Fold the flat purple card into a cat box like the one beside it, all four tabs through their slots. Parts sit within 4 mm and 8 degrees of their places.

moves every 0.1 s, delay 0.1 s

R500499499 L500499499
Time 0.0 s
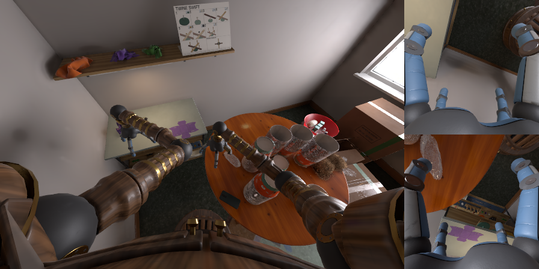C554 R529720367500600500400500506195t500390679i609500679m500609679r391500679e601655291 L392701381500600500600500494195t500610679i610500679m500390679r390500679e479636324

R500502499 L500502499
R500508498e499508502 L500508499e499508501
R500516498e499517502 L500516498e499517501
R500523499e499521502 L500523498e499522501
R501525500e499520502 L500524499e498521500
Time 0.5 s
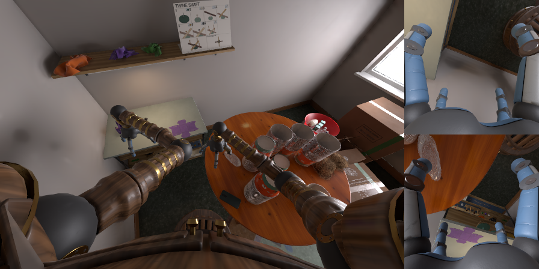C554 R529720367500600500400500506195t500390679i609500679m500609679r391500679e601654291 L392702381500600500600500494195t500610679i610500679m500390679r390500679e479635324

R500523499e499519502 L500522499e498520501
R500519498e499519502 L500519499e499519501
R500518498e499519502 L500519498e499519501
R500517499e500519503 L500518498e499519501
R500513499e501518504 L500512499e500517503
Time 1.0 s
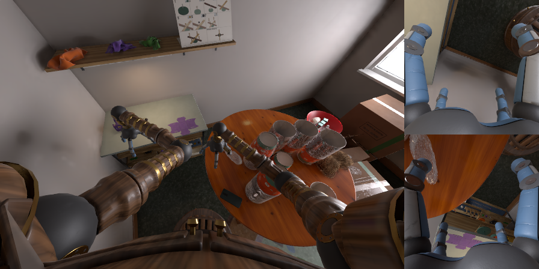C554 R529721367500600500400500506195t500390679i609500679m500609679r391500679e601656291 L392703381500600500600500494195t500610679i610500679m500390679r390500679e479637324

L501504499
L500500499
L500499499
hold
hold
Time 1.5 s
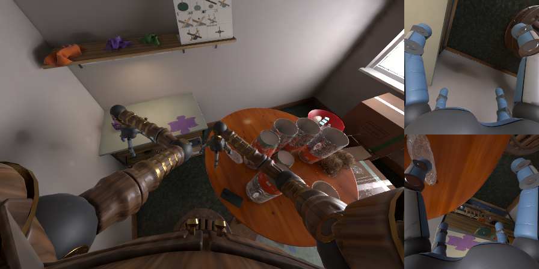C554 R529720367500600500400500506195t500390679i609500679m500609679r391500679e601655292 L392701381500600500600500494195t500610679i610500679m500390679r390500679e479636324

hold
Re490508494
Re481515487
Re477515485
Re478513487
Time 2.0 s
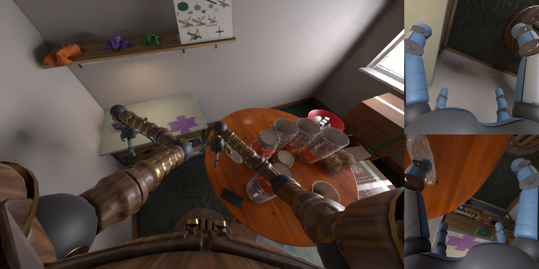C554 R529720367500600500400500506195t500390679i609500679m500609679r391500679e595660286 L392701381500600500600500494195t500610679i610500679m500390679r390500679e479636324

Re478512488
Re478511489
Re479509490
Re480507491
Re481506492
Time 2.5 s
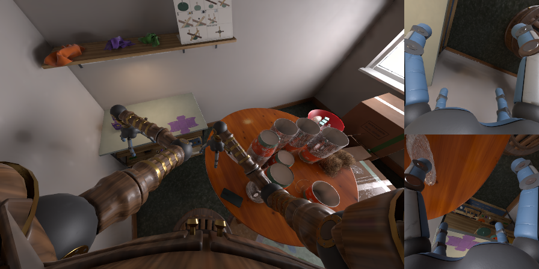C554 R529720367500600499400500506195t500390679i609500679m500609679r391500679e585666280 L392701381500600500600500494195t500610679i610500679m500390679r390500679e479636324

Re482506493
Re483505494
Re485503495
Re486503496
Re487503497
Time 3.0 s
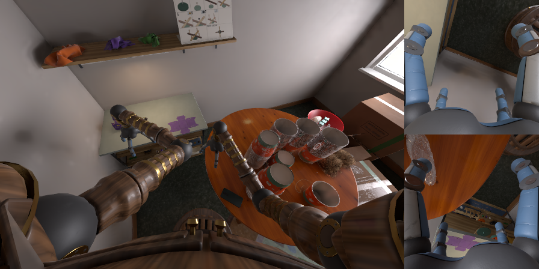C554 R529720367500600500400500506195t500390679i609500679m500609679r391500679e574669275 L392701381500600500600500494195t500610679i610500679m500390679r390500679e479636324

Re487502497
Re488501498
Re489501498
Re489501498
Re490500499
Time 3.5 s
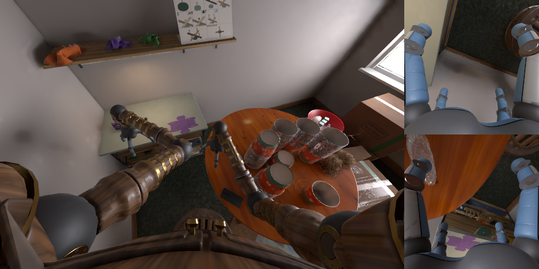C554 R529720367500600500400500506195t500390679i609500679m500609679r391500679e567671272 L392701381500600500600500494195t500610679i610500679m500390679r390500679e479636324

Re491500499
Re491500499
hold
Re495500501
hold
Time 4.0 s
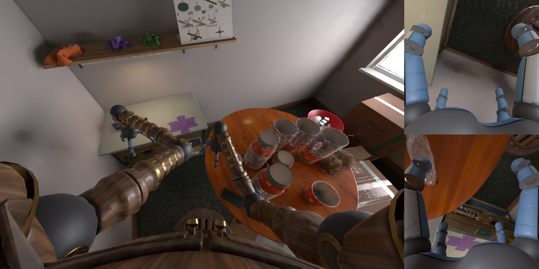C554 R529720367500600500400500506195t500390679i609500679m500609679r391500679e563671270 L392701381500600500600500494195t500610679i610500679m500390679r390500679e479636324

hold
hold
Le497503499
Le491513492
L500499499e485521485
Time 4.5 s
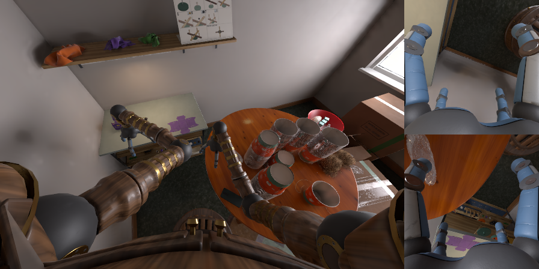C554 R529720367500600500400500506195t500390679i609500679m500609679r391500679e562671270 L392701381500600500600500494195t500610679i610500679m500390679r390500679e478639322

Le482523483
Le481522483
Le481520484
Le480518485
Le480517485
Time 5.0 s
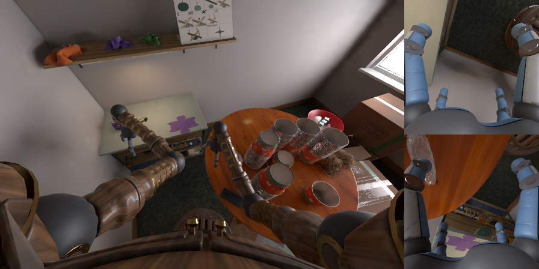C554 R529720367500600500400500506195t500390679i609500679m500609679r391500679e563671270 L392701382500600499600500494195t500610679i610500679m500390679r390500679e470649315

Le480515486
Le480513487
Le480512487
Le480511488
Le481509489
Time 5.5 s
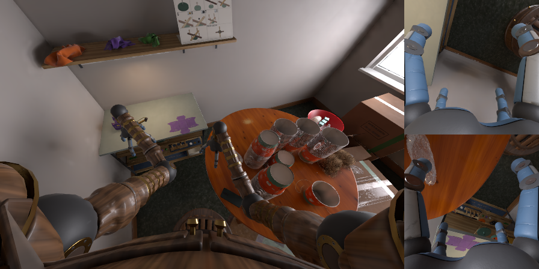C554 R529720367500600500400500506195t500390679i609500679m500609679r391500679e563671270 L392701382500600499600500494195t500610679i610500679m500390679r390500679e460657306

Le481508490
Le481507491
Le482506491
Le483505492
Le484505493
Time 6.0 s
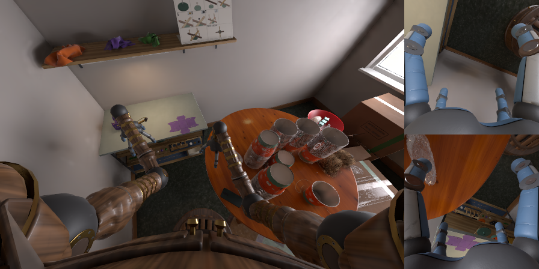C554 R529720367500600500400500506195t500390679i609500679m500609679r391500679e563671271 L392701382500600499600500494195t500610679i610500679m500390679r390500679e447663299

Le484504493
Le484503493
Le485502494
Le486502495
hold
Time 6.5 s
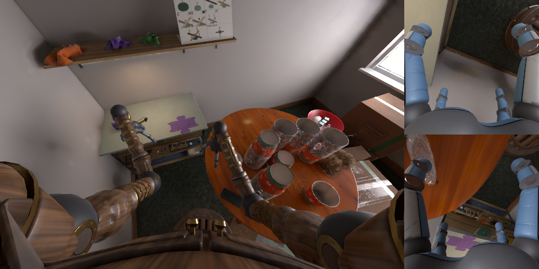C554 R529720367500600500400500506195t500390679i609500679m500609679r391500679e563671271 L392701382500600500600500494195t500610679i610500679m500390679r390500679e441664295

hold
hold
R504500495 L512502488501510501500
R508501490 L523506476501521502500
R511502485 L531510467501528503500
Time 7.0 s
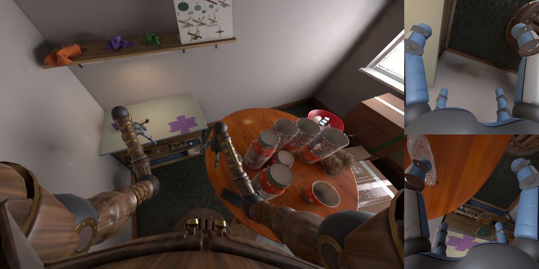C554 R531720365500600500400500506195t500390679i609500679m500609679r391500679e563672268 L397703376499600501598502479195t500610679i610500679m500390679r390500679e440668287

R512502483 L535511464501531504500
R512503484 L537512463501533503500
R511503485500501500500 L536512463502533503500
R511503485 L536512463502533502500
R512503485 L536512463502533502500
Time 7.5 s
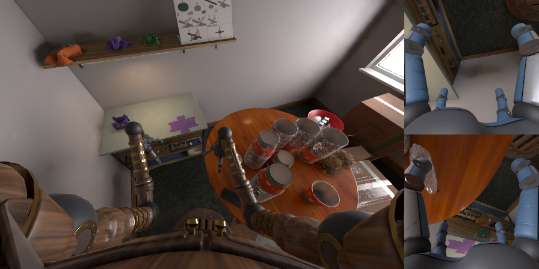C554 R536722358500600500400500507195t500390679i609500679m500609679r391500679e563674261 L413708360493600506571509430195t500610679i610500679m500390679r390500679e442674264

R512503484 L535512463502533501500
R511503484 L535513463503533501500
R511503484 L535513463503533501500
R512502485 L536512463503533500500
R512503485 L535512463504533499500
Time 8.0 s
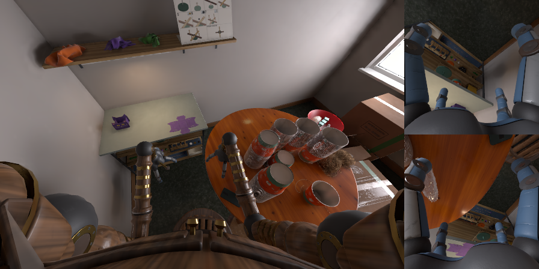C554 R542723351500600500400500507195t500390679i609500679m500609679r391500679e562675252 L433715340497599515515515402195t500610679i610500679m500390679r390500679e439675233

R511503485500501500500 L535512463504533499500
R511503484 L534512463503533499500
R511503484 L534512464503533498500
R511503485 L535512464503533497500
R511503485 L533512465503532497500
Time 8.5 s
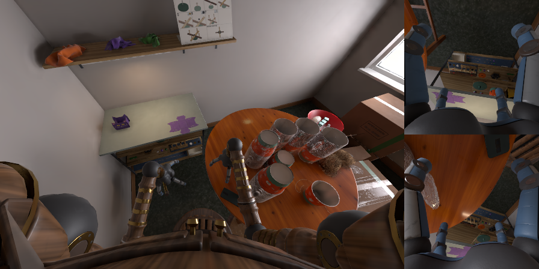C554 R548725342499600500400499508195t500390679i609500679m500609679r391500679e561676241 L454723319511597519449523417195t500610679i610500679m500390679r390500679e428666204

R509502488 L526510471502526498500
R506502491 L519507479502519498500
R504500495 L511503489501510498500
hold
hold
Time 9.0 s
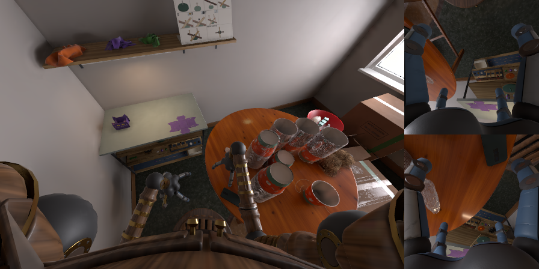C554 R551726338500600500400500508195t500390679i609500679m500609679r391500679e560676237 L463726310519597518427526437195t500610679i610500679m500390679r390500679e421661198

hold
hold
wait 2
R500499498 L501499498
hold
hold
